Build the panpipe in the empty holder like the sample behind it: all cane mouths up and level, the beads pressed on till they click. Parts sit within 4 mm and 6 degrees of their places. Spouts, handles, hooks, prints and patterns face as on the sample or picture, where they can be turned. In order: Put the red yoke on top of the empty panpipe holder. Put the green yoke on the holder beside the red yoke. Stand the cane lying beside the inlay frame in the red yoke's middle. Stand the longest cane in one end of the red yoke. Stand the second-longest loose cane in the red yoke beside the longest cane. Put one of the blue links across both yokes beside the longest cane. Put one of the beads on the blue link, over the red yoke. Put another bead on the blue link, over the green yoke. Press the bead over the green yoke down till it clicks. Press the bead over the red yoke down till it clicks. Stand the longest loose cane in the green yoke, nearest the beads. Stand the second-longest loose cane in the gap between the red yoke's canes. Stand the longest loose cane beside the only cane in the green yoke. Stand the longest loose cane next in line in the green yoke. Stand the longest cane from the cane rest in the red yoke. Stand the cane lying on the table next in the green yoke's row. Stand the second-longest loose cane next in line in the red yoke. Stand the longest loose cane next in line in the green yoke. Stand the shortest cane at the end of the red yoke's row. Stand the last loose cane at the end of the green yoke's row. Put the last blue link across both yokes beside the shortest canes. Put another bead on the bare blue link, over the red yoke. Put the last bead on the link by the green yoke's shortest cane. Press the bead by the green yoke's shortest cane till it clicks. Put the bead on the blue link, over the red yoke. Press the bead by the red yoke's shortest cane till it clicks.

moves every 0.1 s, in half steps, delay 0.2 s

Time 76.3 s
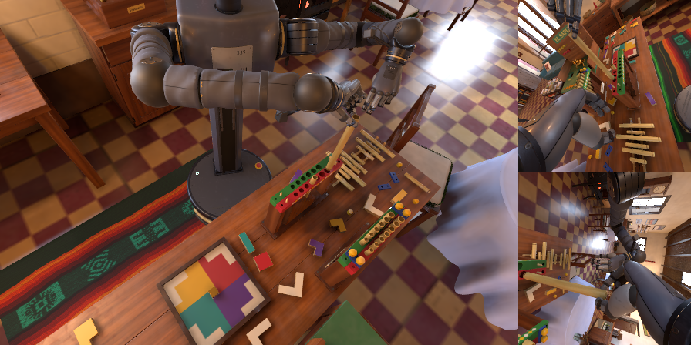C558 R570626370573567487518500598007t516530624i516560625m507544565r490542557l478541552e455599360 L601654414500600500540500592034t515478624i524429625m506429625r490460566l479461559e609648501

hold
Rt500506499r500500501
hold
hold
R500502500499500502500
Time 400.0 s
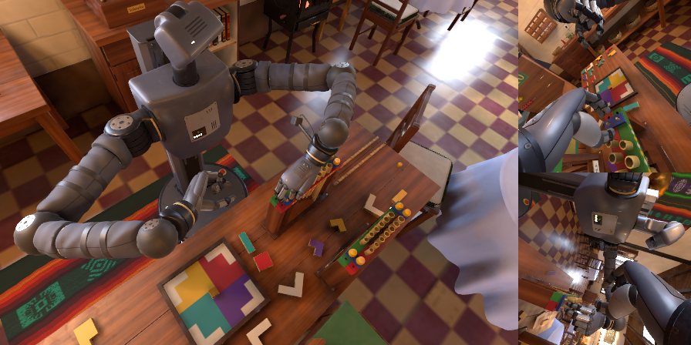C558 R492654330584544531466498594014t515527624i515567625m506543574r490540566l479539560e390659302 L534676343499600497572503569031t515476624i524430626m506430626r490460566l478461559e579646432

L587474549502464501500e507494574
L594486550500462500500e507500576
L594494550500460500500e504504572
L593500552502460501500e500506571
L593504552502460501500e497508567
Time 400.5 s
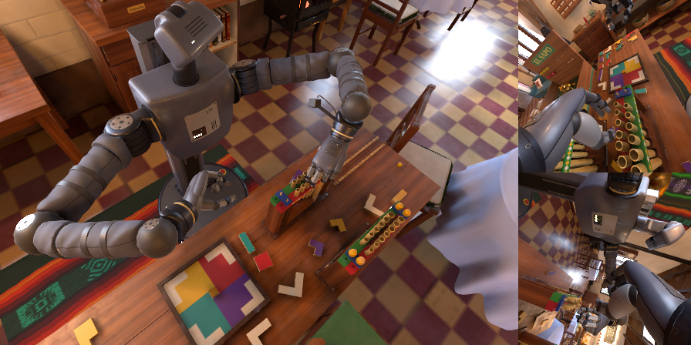C558 R492654331584544531466498594014t515527624i515567625m506543574r490540566l479539560e390659302 L556669355499600497548503588033t515478624i524429626m506430626r490460566l478461559e581644449

L592508549501462498500
L592516549501462498500
L592526549500462500500
L590538548502462501500
L588548548502464501500
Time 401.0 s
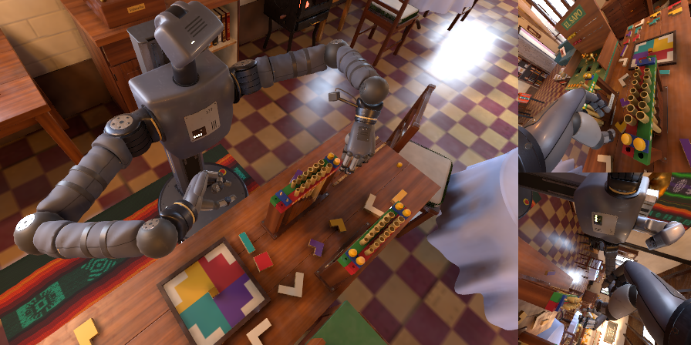C558 R492654330584544531466498594014t515527624i515567625m506543574r490540566l479539560e390659302 L581671368500600497513503599033t515478624i524429626m506430626r490460566l478461559e581647467

L586556547501464498500e492518540
L586558547501464498500
L585558546501464498500
L586558547500464500500
L586558547500464500500
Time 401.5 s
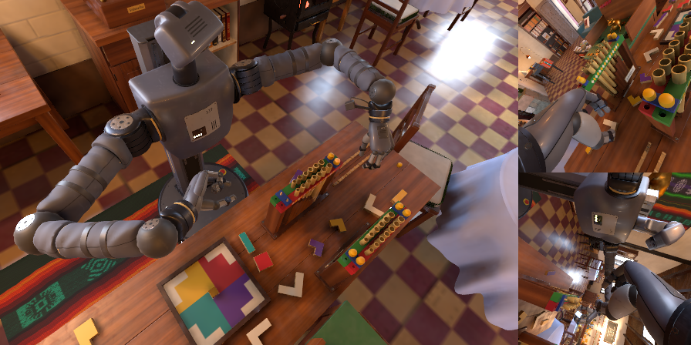C558 R492654331584544531466498594014t515527624i515567625m506543574r490540566l479539560e390659302 L605684380500600498480502598033t515478624i524429626m506430626r490460566l478461559e579654479

L586558547500464500500
L585558546503464499500
L586558547503464499500e497504505
L586558547500464500500
L586556547500464500500
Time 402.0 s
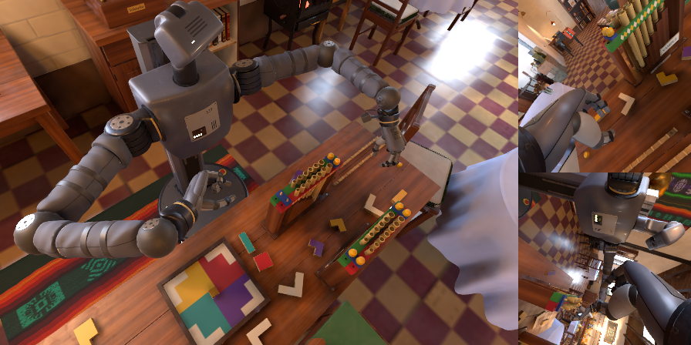C558 R492654331584544531466498594014t515527624i515567625m506543574r490540566l479539560e390659302 L628699393500600499449501586033t515478624i524429626m506430626r490460566l478461559e578660484

L586560547501464498500
L585558544501464498500
L587558545501464498500
L586558547501464498500
L585558546500464500500e514510456
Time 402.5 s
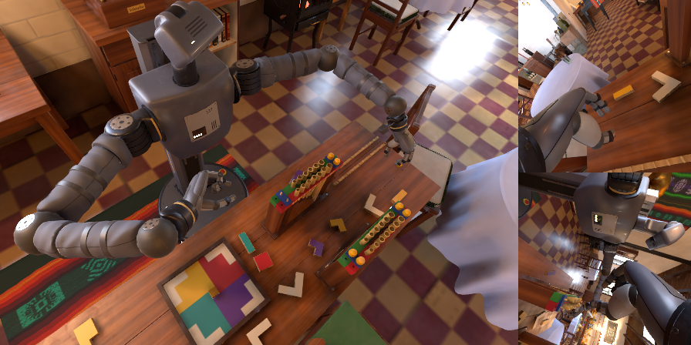C558 R492654331584544531466498594014t515527624i515567625m506543574r490540566l479539560e390659302 L651714405500600499423500564033t515478624i524429626m506429626r490460566l478461559e579662481

L580554542500466500500e516512446
L572546536501470498500e513514444
L552536526501478498500
L533522515501486498500
L515512507
